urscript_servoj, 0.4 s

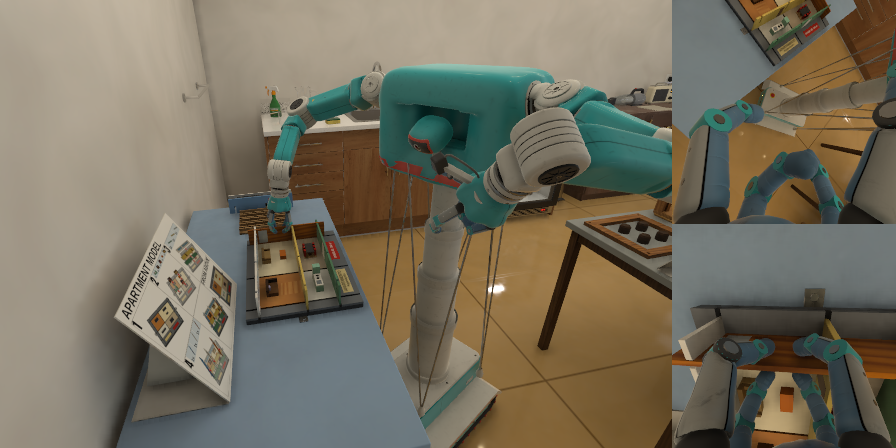R joints 28 71 -59 104 -120 63 117, 369 -427 74, 9 -5 -100, -27 96 -7, 28, tips 0 -21 123, 21 0 123, 0 21 123, -22 0 123. L joints 59 65 -39 80 -59 99 -77, 462 302 396, -22 -61 -76, -25 -72 65, 72, tips 0 102 102, 33 0 123, 0 17 79, -33 0 123. Torso joints 575. Base. Camera 965 589 681, -57 -68 -46, -76 66 -2
servoj([0.4859, 1.2461, -1.0275, 1.8158, -2.0983, 1.0929, 2.0457]) # right
rq_move(198) # right
set_thumb([0.000, -0.021, 0.123]) # right
set_index([0.021, 0.000, 0.123]) # right
set_middle([0.000, 0.021, 0.123]) # right
set_ring([-0.022, 0.000, 0.123]) # right
servoj([1.0219, 1.1329, -0.6885, 1.4012, -1.0239, 1.7205, -1.3518]) # left
rq_move(110) # left
set_thumb([0.000, 0.102, 0.102]) # left
set_index([0.033, 0.000, 0.123]) # left
set_middle([0.000, 0.017, 0.079]) # left
set_ring([-0.033, 0.000, 0.123]) # left
set_torso([0.575])
set_base([0.000, 0.000, 0.0000])

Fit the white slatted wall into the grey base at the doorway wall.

servoj([0.4554, 1.4113, -0.9709, 1.8772, -1.9749, 1.0610, 1.9550]) # right
rq_move(197) # right
set_thumb([0.000, -0.022, 0.123]) # right
set_index([0.020, 0.000, 0.123]) # right
set_base([0.000, 0.000, 0.0001])
